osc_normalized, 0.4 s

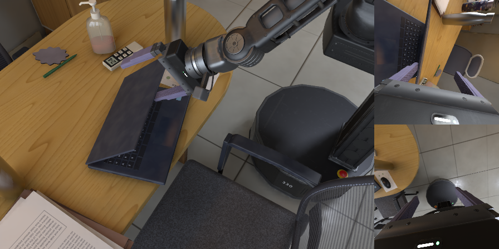R 391 14 376, 0 0 -100, 0 -100 0, 110. L 458 674 214, 77 27 -58, 55 19 81, 110. Camera 115 1050 784, 28 -48 -83, -84 -53 2

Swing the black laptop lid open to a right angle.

[0.001, 0.000, 0.000, 0.000, 0.000, 0.000, -1.00, 0.348, 0.121, 0.250, 0.000, 0.000, 0.000, -1.00]
